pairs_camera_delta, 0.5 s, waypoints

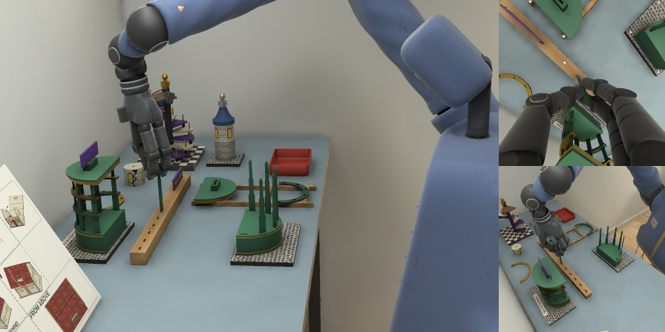R -207 7 1808, 18 93 31, 54 17 -83, 0, tips 0 -7 174, 15 8 177, -15 5 175. Base. Camera 1543, -4 -94 -34

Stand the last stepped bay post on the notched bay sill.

position x=+28 y=-51 z=-40 rotation rx=+0.4 ry=+10.6 rz=+4.1 thumb thumb_x=+0 thumb_y=+13 thumb_z=-7 index index_x=+0 index_y=-13 index_z=-6 middle middle_x=+0 middle_y=-7 middle_z=-4 | base forward=+0 left=+0 turn_left=+0.0
